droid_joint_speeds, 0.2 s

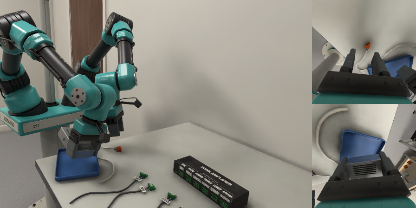R joints 1 53 72 140 -69 20, 695 -231 72, -13 -28 -95, 3 -96 28, 74. L joints -21 55 83 141 -48 -99, 646 -51 80, 18 10 -98, 56 -83 2, 44. Camera 1327 -603 438, -64 72 -27, 74 67 5

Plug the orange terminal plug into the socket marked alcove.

[0.06, 0.00, -0.02, -0.01, -0.05, -0.16, 0.32, -0.04, 0.12, -0.18, 0.05, -0.13, -0.14, 0.53]
